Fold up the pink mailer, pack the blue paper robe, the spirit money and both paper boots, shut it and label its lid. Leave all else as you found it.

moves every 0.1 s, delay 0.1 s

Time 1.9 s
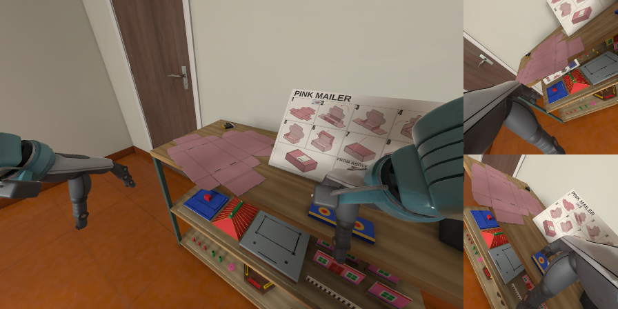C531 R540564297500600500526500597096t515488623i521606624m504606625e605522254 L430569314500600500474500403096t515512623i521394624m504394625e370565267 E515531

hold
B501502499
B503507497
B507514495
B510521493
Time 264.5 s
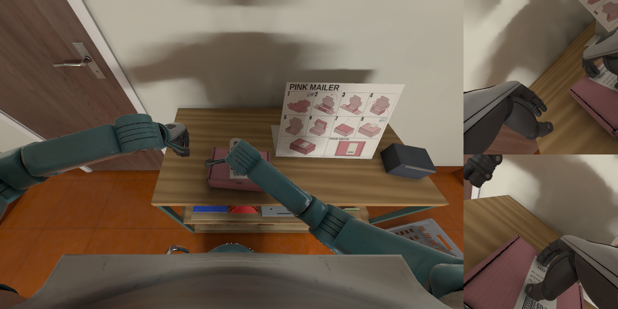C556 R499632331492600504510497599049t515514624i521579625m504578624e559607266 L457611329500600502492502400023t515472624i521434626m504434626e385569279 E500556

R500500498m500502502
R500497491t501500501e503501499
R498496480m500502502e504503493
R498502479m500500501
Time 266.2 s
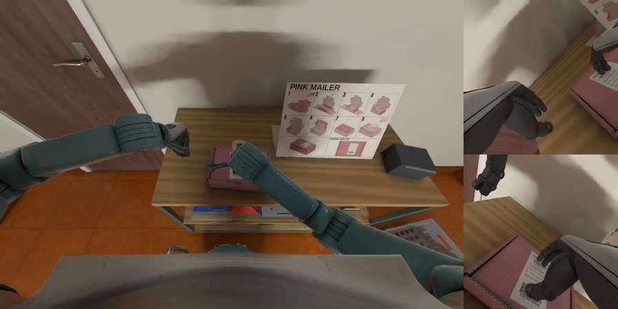C556 R502624324492600503510498599050t515514624i521579625m504578626e561608264 L457611329500600501492502400023t515472624i521434626m504434626e385569279 E500556

R540473503
R544476504
R545477503
R541480503
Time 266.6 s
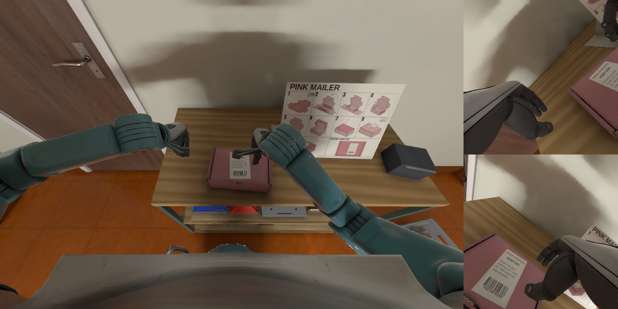C556 R519613326491600503510498599050t515514624i521579625m504579625e571605266 L457611329500600502492502400023t515472624i521434626m504434626e385568279 E500556

R524488502
R508496501
R500500500
hold
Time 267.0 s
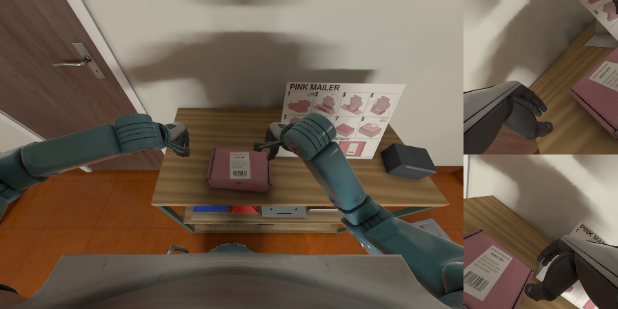C556 R528608326492600503510498600050t515514624i521579625m504580625e578603266 L457611329500600502492502400023t515472624i521434626m504434626e385569279 E500556

hold
hold
hold
R499500500
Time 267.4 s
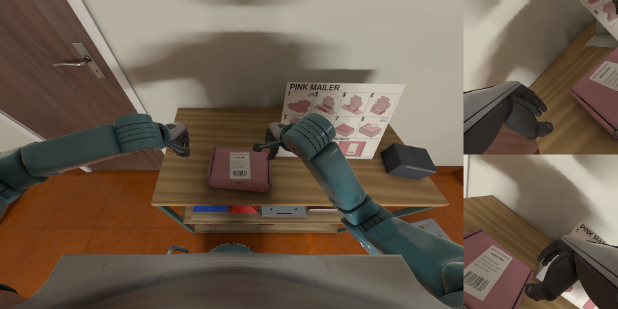C556 R528608326492600503510498599050t515514624i521579625m504580625e578603266 L457611329500600502492502400023t515472624i521434626m504434626e385569279 E500556

hold
hold
hold
hold
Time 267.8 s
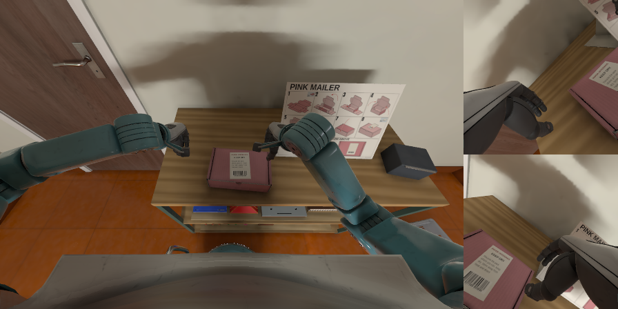C556 R528608326492600503510498599050t515514624i521579625m504580625e578603266 L457611329500600502492502400023t515472624i521434626m504434626e385569279 E500556

done
